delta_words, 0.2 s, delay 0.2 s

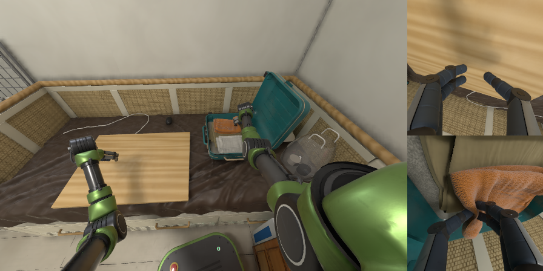R 262 700 799, -26 88 40, -96 -21 -17, 2, tips 0 -11 144, 12 8 146, -12 8 146. L -525 652 441, 17 90 40, -97 22 -8, 30, tips 0 24 145, 12 -23 146, -12 -23 146. Base. Head -18 46. Camera 793, 0 72 69, 100 0 0

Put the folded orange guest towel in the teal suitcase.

R right 2 down 7 tipright 1 close 2t500526484i500478488m500479489 L right 0 open 1t500501500i500500500m500500500 B500500500
